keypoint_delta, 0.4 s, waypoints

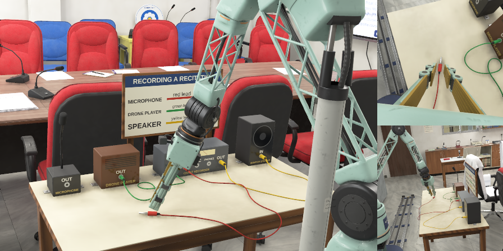R -72 723 1495, -40 92 0, 1 0 100, 28. Base. Camera 780, 1 29 96, 100 -5 0

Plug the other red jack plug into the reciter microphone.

R500527501501501500500501500 B500500500
